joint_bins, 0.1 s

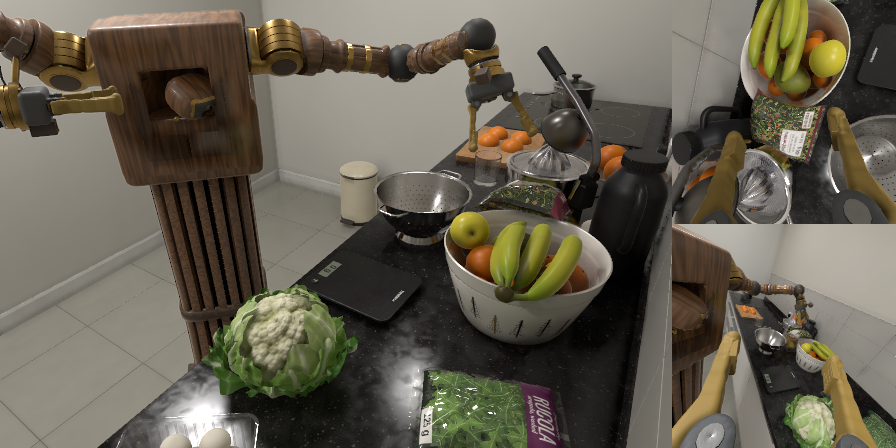R joints 136 35 27 108 45 -67 45, 397 -65 442, -27 96 -7, 96 28 9, 100. L joints 137 108 64 100 76 78 -24, 385 640 304, 51 12 -85, -22 -94 -27, 100. Torso joints 592. Camera 1186 157 621, -85 15 -50, 19 98 -3

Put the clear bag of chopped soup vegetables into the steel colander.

128 128 128 128 128 128 128 255 125 122 121 117 129 124 122 255 128
